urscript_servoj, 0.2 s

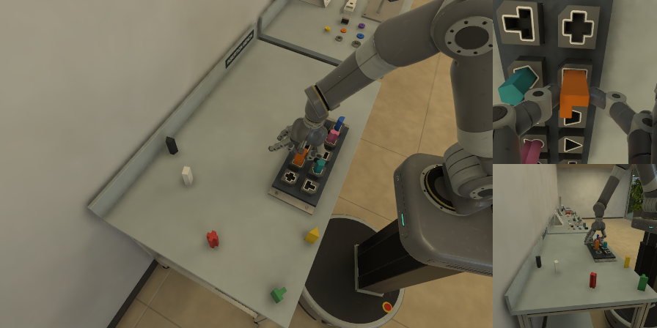R joints -3 30 -30 131 26 29 -45, 418 -169 120, 0 -2 -100, 96 -29 1, 26, tips 0 -26 175, 30 103 174, 0 23 177, -30 95 176. Torso joints 882. Base. Camera 537 410 927, 7 -52 -85, -98 -19 3
servoj([-0.0506, 0.5256, -0.5259, 2.2908, 0.4496, 0.5103, -0.7807])
rq_move(211)
set_thumb([0.000, -0.026, 0.175])
set_index([0.030, 0.103, 0.174])
set_middle([0.000, 0.023, 0.177])
set_ring([-0.030, 0.095, 0.176])
set_torso([0.882])
set_base([0.000, 0.000, 0.0000])

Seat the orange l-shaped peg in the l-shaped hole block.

servoj([-0.0338, 0.5389, -0.5070, 2.2898, 0.4689, 0.4930, -0.7905])
rq_move(236)
set_thumb([0.000, -0.012, 0.171])
set_index([0.030, 0.108, 0.170])
set_middle([0.000, 0.003, 0.169])
set_ring([-0.030, 0.094, 0.176])
set_base([0.000, 0.000, -0.0002])
